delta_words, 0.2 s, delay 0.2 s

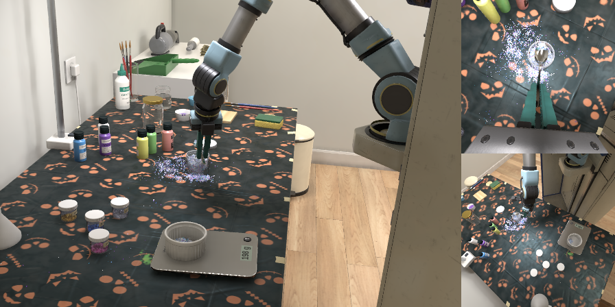R -52 574 1383, -7 95 31, 98 1 21, 7. Camera 663, 2 38 92, 100 -5 0

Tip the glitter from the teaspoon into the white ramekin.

R left 8 up 8 near 73 ccw 1 close 7
